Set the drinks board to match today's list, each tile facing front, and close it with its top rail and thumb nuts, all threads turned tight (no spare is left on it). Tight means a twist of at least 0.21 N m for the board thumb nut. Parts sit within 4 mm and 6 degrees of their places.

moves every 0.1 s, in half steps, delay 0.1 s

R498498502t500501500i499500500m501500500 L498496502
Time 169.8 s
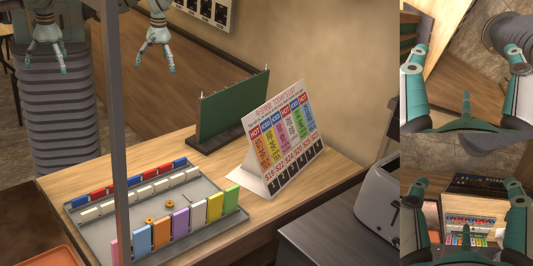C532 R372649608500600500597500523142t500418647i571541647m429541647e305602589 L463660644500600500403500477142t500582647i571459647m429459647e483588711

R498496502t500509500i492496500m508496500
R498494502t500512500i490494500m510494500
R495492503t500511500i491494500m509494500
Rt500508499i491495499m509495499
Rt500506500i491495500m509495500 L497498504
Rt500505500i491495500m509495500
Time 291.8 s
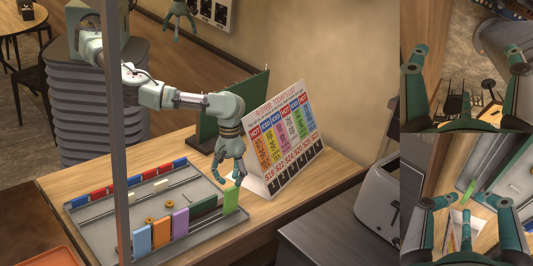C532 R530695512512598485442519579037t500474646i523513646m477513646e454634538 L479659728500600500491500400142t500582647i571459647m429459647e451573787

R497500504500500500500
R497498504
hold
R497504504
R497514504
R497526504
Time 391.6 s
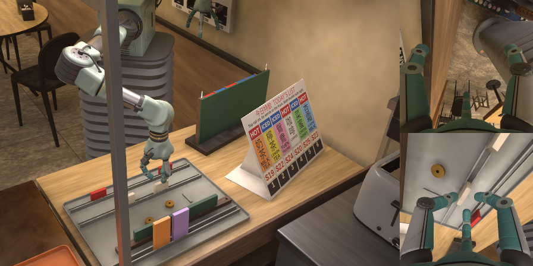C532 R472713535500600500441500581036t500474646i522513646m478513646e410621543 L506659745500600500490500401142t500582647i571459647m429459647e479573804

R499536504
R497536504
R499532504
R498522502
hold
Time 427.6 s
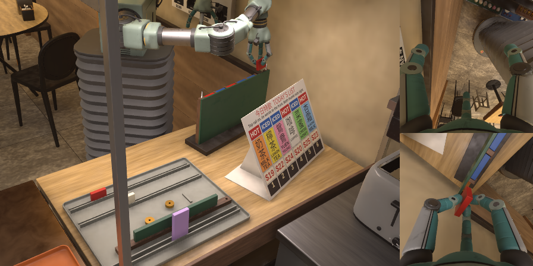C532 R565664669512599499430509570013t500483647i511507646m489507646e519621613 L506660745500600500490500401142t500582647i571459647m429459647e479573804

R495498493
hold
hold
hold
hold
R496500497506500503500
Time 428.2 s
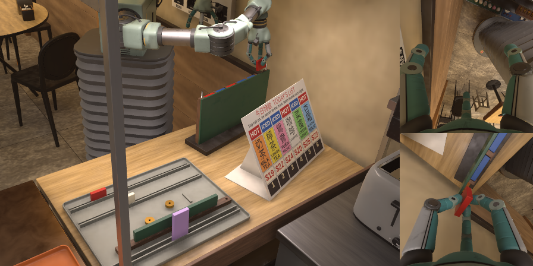C532 R565664668512599499429509570013t500483647i511507646m489507646e519622613 L506660745500600500490500401142t500582647i571459647m429459647e479573804

R494504497509498506500
R494514497509498506500
R497522495
R495520495504500501500
R493514493
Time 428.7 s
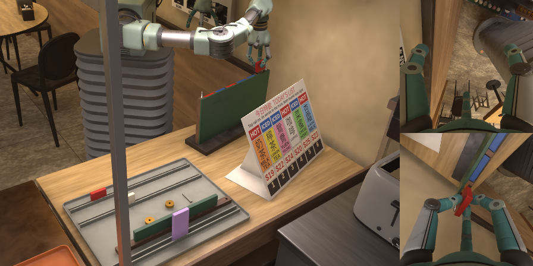C532 R565667668509600503429505570013t500483647i511507646m489507646e518624612 L506660745500600500490500401142t500582647i571459647m429459647e479573804

R494506491
R496502491500500500500
R499506492498500502500
R501510496497500504500
R504518499494500509500
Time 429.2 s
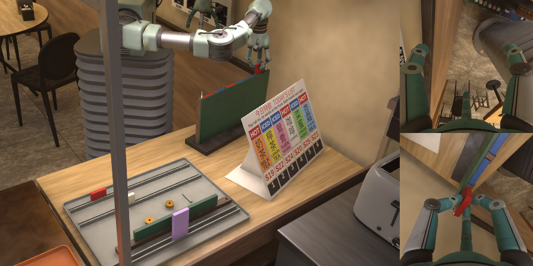C532 R564668667509600503429504570013t500483647i511507645m489507646e518626610 L506660745500600500490500401142t500582647i571459647m429459647e479573804

R504522501494502511500
R502518500494500509500
R500508500
hold
hold
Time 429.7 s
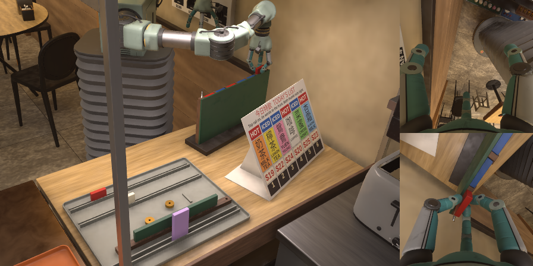C532 R565672668504600500429503570013t500483646i511507646m489507646e519626614 L506660745500600500490500401142t500582647i571459647m429459647e479573804

hold
hold
Rt500505498i500497500m500497500
Rt500502499i500499500m500499500
Rt500499500i501500500m499500500
Rt500498500i502501500m498501500
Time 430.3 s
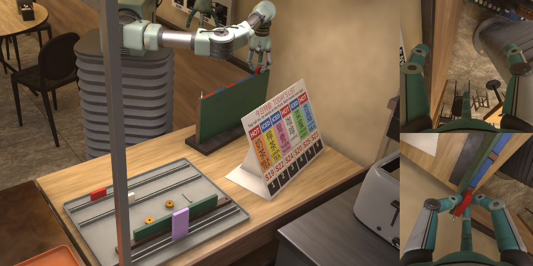C532 R565672668504600500429503570013t500483647i512507646m489507646e519626614 L506660745500600500490500401142t500582647i571459647m429459647e479573804

Rt500497500i503502500m496502500
Rt500496500i504502500m496502500
hold
Rt500499500i504502500m496502500
R496494497m496502501
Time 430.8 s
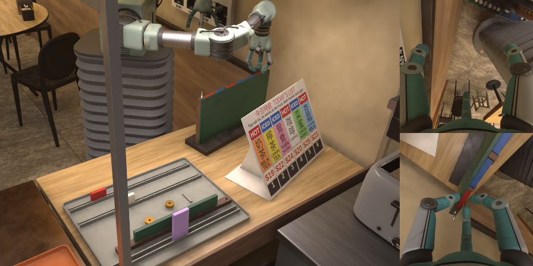C532 R565672668504600500429503570022t500477647i515509646m485509646e519626614 L506660745500600500490500401142t500582647i571459647m429459647e479573804

R497470495i503501501
R492446488i502501501m497501501
R471436460i502501501
R446444429
R425462397
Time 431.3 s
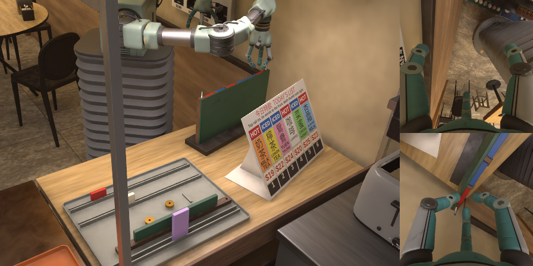C532 R564666666504600500429503570027t500478647i519511647m481511647e519622613 L506660745500600500490500401142t500582647i571459647m429459647e479573804

R412480378500496502500t500499500e455508370
R408490369500492502500e445510368
R404496369500488502500i501501500m499501500e434512368
R404500369500484502500t500499500e424512368
R406500369500482502500i501501500m499501500
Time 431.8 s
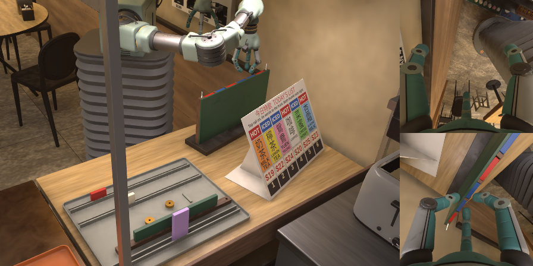C532 R547662643504600500426503567029t500477647i520512647m480511647e509622589 L506660745500600500490500401142t500582647i571459647m429459647e479573804

R408504367500480502500
R413512364499478504500t500499500i501500500m499500500
R417518361499476504500
R424522360499474504500m499500500
R428530359500474502500
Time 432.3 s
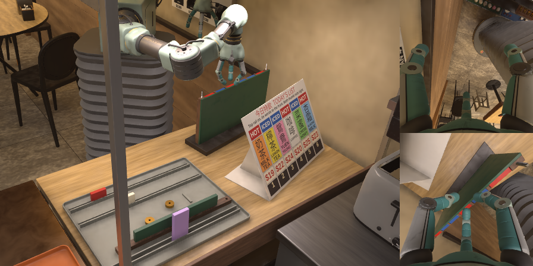C532 R531664617503600500417502556032t500476647i521512647m479512647e491623565 L506660745500600500490500401142t500582647i571459647m429459647e479572804

R434534358500474502500
R441540357498472502500
R445544358498472502500
R450550359498472502500
R453554357500472502500
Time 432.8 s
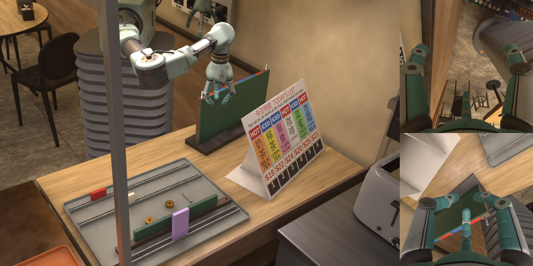C532 R519672590502600500408501540032t500476647i521512647m479512647e466625549 L506660745500600500490500401142t500582647i571459647m429459647e479572804

R457554358500472502500
R457554356500472500500
R457554358498472500500
R455554358498474500500
R455554358498474500500
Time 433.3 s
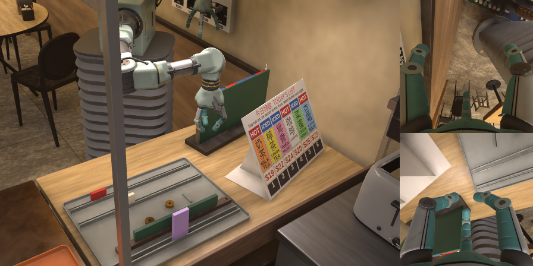C532 R510682563500600501403500523032t500476647i521512647m479512647e444627542 L506659745500600500490500401142t500582647i571459647m429459647e479572804

R457554358498476502500
R457554358498476500500
R457556358498478500500
R457556358498480500500
R457554358498482500500
